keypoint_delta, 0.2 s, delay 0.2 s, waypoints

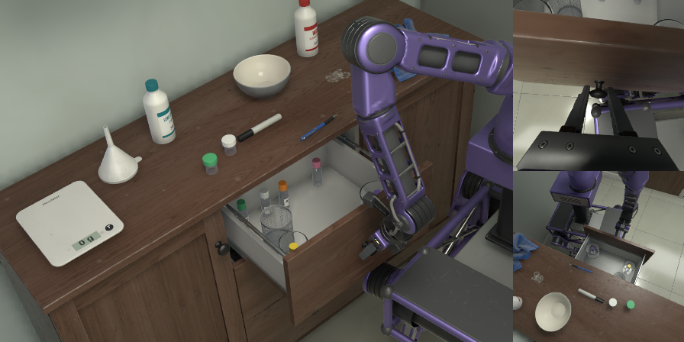R 123 1293 1149, -30 86 41, 79 -1 61, 32. Camera 1372, -7 66 74, 99 11 0

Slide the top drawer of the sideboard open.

R505499490528502518476502479
